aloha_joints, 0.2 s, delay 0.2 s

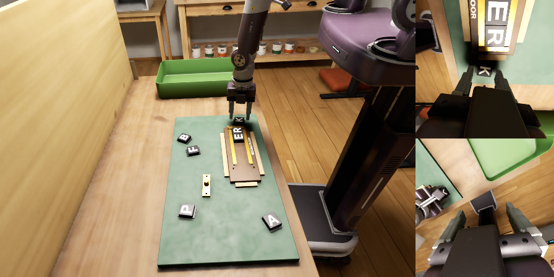R joints -6 13 23 123 -1 20 19, 347 -162 1101, 1 0 -100, -21 -98 0, 94. L joints -24 53 30 86 0 11 111, 406 33 904, 1 0 -100, 100 -6 1, 50. Torso joints 882. Base. Camera 451 768 1431, 8 -75 -66, -100 -7 -4
[-0.423, 0.926, 0.515, 1.501, -0.001, 0.189, 1.931, 0.53, -0.100, 0.231, 0.409, 2.151, -0.018, 0.342, 0.325, 1.00, 0.882, 0.000, 0.000, 0.000]

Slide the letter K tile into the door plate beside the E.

[-0.423, 0.974, 0.518, 1.465, -0.005, 0.175, 1.943, 0.53, -0.100, 0.230, 0.409, 2.152, -0.019, 0.342, 0.325, 1.00, 0.882, 0.000, 0.000, 0.000]
